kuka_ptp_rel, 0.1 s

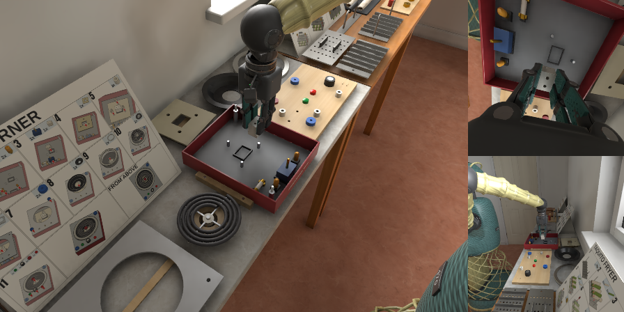R joints 136 38 47 115 -61 -68 -31, 653 -158 106, -1 0 -100, 100 -3 -1, 26. Torso joints 466. Camera 355 396 664, 37 -57 -74, -83 -56 1

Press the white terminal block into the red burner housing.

PTP_REL {A1 -0.78, A2 -1.34, A3 0.39, A4 -0.70, A5 0.14, A6 0.53, A7 0.32}
GRIP(17.1)
